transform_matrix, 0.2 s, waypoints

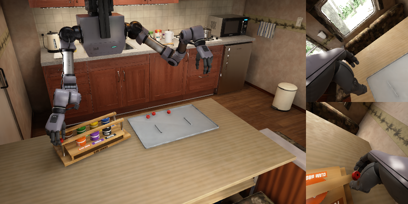R 550 -377 962, -1 -1 -100, 86 -51 0, 33, tips 15 23 124, 23 71 125, 5 71 125, -11 40 64, -27 37 58. L 539 459 1214, 0 0 -100, -100 -1 0, 66, tips 15 -6 125, 24 -88 125, 5 -87 126, -11 -40 66, -27 -38 59. Base. Camera 1556 -330 1673, -80 37 -48, 42 91 1
right matrix: 0.514 0.858 -0.007 0.550 0.857 -0.514 -0.014 -0.377 -0.015 0.001 -1.000 0.962; gripper: 0.033; thumb: 0.015 0.023 0.124; index: 0.023 0.071 0.125; middle: 0.005 0.071 0.125; ring: -0.011 0.040 0.064; little: -0.027 0.037 0.058
left matrix: 0.009 -1.000 0.001 0.539 -1.000 -0.009 0.004 0.459 -0.004 -0.001 -1.000 1.214; gripper: 0.066; thumb: 0.015 -0.006 0.125; index: 0.024 -0.088 0.125; middle: 0.005 -0.087 0.126; ring: -0.011 -0.040 0.066; little: -0.027 -0.038 0.059
base: 0.000 0.000 0.000

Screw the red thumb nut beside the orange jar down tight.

right matrix: 0.069 0.998 -0.002 0.549 0.998 -0.069 -0.007 -0.377 -0.007 -0.002 -1.000 0.963; gripper: 0.032; index: 0.023 0.070 0.125; middle: 0.005 0.070 0.125; ring: -0.011 0.040 0.066; little: -0.027 0.038 0.060
left matrix: 0.010 -1.000 0.000 0.539 -1.000 -0.010 0.005 0.459 -0.005 0.000 -1.000 1.214; thumb: 0.015 -0.006 0.124; index: 0.025 -0.088 0.125; middle: 0.005 -0.088 0.125; ring: -0.012 -0.040 0.065
